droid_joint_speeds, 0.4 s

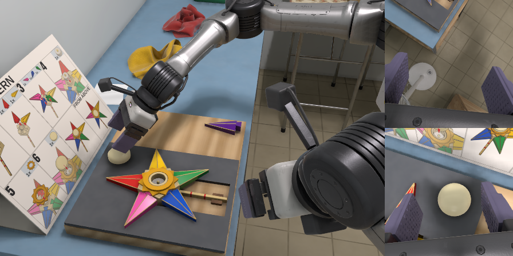R joints 85 27 -96 83 -126 51 53, 696 -90 115, 63 20 -75, 30 -95 0, 75. L joints 80 75 -49 123 -60 85 -22, 391 290 349, 14 -56 -82, -97 -25 0, 94. Torso joints 298. Base. Camera 500 608 713, 2 -77 -63, -100 -3 0

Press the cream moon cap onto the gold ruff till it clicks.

[-0.01, -0.01, 0.00, -0.05, 0.04, -0.03, -0.06, 0.20, 0.00, 0.00, 0.00, 0.00, 0.00, 0.00, 0.00, 0.00, 0.000, 0.000, 0.000, 0.000]
